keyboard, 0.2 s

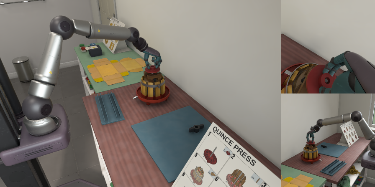R 46 515 1121, 1 100 -1, 95 -1 30, 28, tips 14 22 125, 24 64 125, 6 66 125, -10 43 56, -22 41 51. Base. Camera 736, -3 53 85, 100 5 0

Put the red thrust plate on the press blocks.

> a1 f10 s1 x15
